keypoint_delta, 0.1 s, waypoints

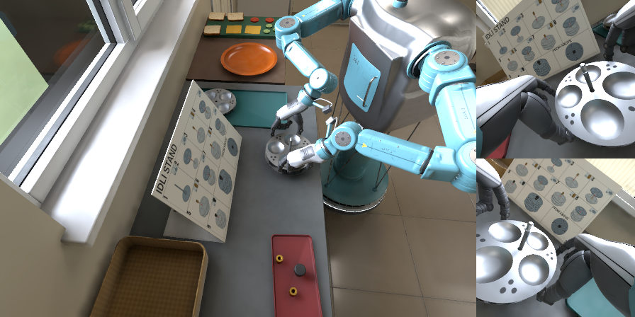R 146 749 674, -1 99 -16, -100 -1 -2, 50, tips 14 -1 124, 20 94 125, 6 34 76. L 160 749 518, -2 99 16, 98 -1 18, 49, tips 14 0 124, 22 -94 125, 6 -35 76. Base. Camera 810, -3 80 60, 100 3 0

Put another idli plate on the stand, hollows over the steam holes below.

R498500510496500500504500500t502501500i501498500m500500500 L502502490496500499504500501t502499500i501502500m500500500 B500500499
